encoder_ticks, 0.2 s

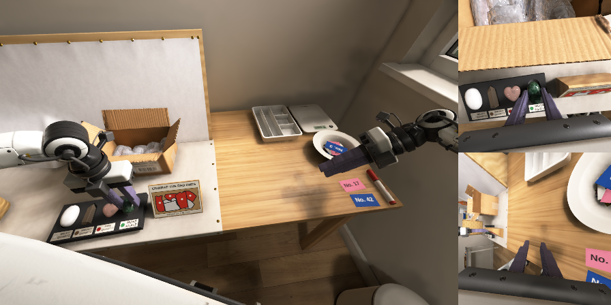R joints 76 41 -87 57 -50 82 -6, 535 -194 93, -17 69 -70, 17 -68 -71, 30. L joints 67 92 -86 132 -102 76 67, 290 373 49, 0 0 -100, 42 -91 0, 34. Torso joints 304. Base. Head 15 48. Camera 146 20 530, 65 17 -74, 26 -97 0
2917,2520,1063,2695,1483,2976,1976,30,2810,3090,1074,3549,885,2911,2809,34,304,0,0,2048,2218,2593

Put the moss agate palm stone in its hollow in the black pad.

2916,2520,1063,2695,1483,2975,1976,30,2796,3082,1065,3542,868,2895,2814,29,304,0,0,2048,2218,2593
